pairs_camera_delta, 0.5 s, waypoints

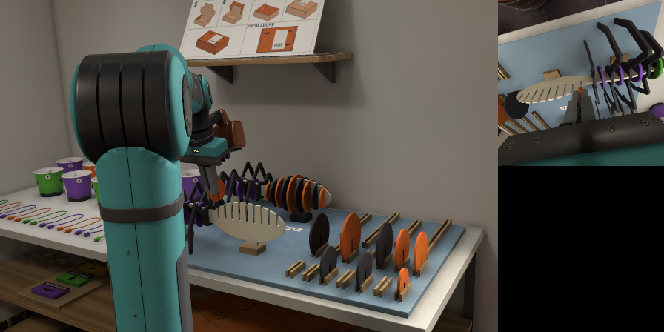R -85 51 1216, 19 89 42, -84 -8 54, 4. Camera 475, -6 -97 -22

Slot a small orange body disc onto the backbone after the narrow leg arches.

position x=+1 y=+8 z=+1 grip=-3
